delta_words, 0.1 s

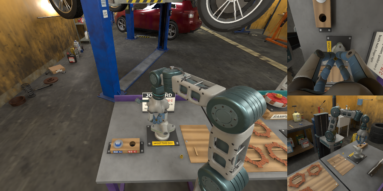R 69 527 465, 0 100 -1, 69 1 72, 9, tips 0 -13 158, 15 0 158, 0 14 157, -14 0 158. Base. Camera 1558, 0 61 79, 100 0 0

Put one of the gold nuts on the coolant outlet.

R left 10 down 15 away 18 tipaway 0 close 9t500505498i491500495m500493496r510500496 B500500500
